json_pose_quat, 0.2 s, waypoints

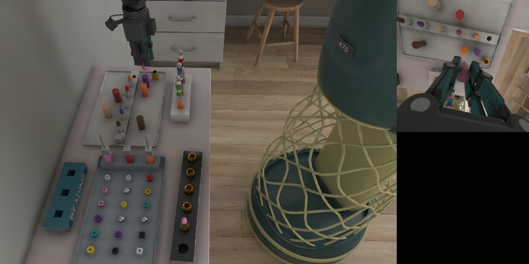R 614 -337 172, -1 -1 -100, -47 -88 1, 19. Camera 716 446 796, -20 -57 -79, -94 34 0
{"arm": {"position": [0.614, -0.337, 0.172], "rotation": [0.005, 0.970, -0.244, -0.004], "gripper": 0.019}}

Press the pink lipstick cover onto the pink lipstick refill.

{"arm": {"position": [0.618, -0.286, 0.178], "rotation": [0.003, 0.970, -0.241, -0.004], "gripper": 0.000}}
